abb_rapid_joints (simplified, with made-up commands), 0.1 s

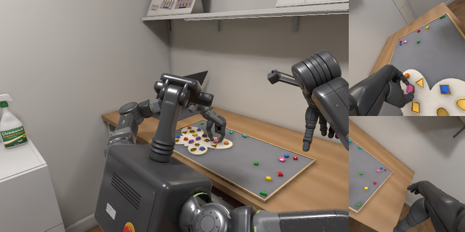R joints 151 60 -68 110 -80 112 -128, 436 -276 244, 0 0 -100, 100 0 0, 96, tips 15 -12 123, 21 106 124, 4 106 125, -13 107 122, -28 104 102. L joints 120 56 -81 100 107 -69 -15, 570 190 36, 0 1 -100, -50 87 1, 11, tips 15 -28 124, 15 -64 126, 7 -44 65, -10 -41 58, -22 -41 52. Torso joints 71. Base. Camera -215 -515 561, 58 73 -36, 77 -63 -6
T_ROB_R: MoveAbsJ [150.5,60.2,-68.3,110.0,-80.5,111.7,-128.2], v10, fine, tool0;
T_ROB_R: g_MoveTo 96.0;
T_ROB_R: Set_thumb [15.0,-12.0,123.1];
T_ROB_R: Set_index [21.1,105.6,124.2];
T_ROB_R: Set_middle [4.0,106.3,125.3];
T_ROB_R: Set_ring [-12.5,106.7,121.6];
T_ROB_R: Set_little [-28.2,104.4,102.2];
T_ROB_L: MoveAbsJ [120.4,55.6,-81.3,99.8,107.2,-69.5,-15.0], v10, fine, tool0;
T_ROB_L: g_MoveTo 11.4;
T_ROB_L: Set_thumb [15.1,-27.8,124.4];
T_ROB_L: Set_index [15.5,-64.2,125.9];
T_ROB_L: Set_middle [6.8,-44.1,64.5];
T_ROB_L: Set_ring [-9.6,-41.3,57.7];
T_ROB_L: Set_little [-21.8,-41.4,51.9];
Set_torso [71.0];
Set_base [0.0,0.0,0.0];

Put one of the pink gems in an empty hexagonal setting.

T_ROB_L: MoveAbsJ [121.2,56.1,-80.6,99.7,107.9,-70.8,-15.2], v60, fine, tool0;
T_ROB_L: g_MoveTo 15.7;
T_ROB_L: Set_thumb [15.1,-23.7,124.4];
T_ROB_L: Set_index [15.5,-68.3,125.9];
T_ROB_L: Set_middle [6.7,-44.1,65.1];
T_ROB_L: Set_ring [-9.8,-41.7,57.6];
T_ROB_L: Set_little [-21.5,-41.4,51.8];
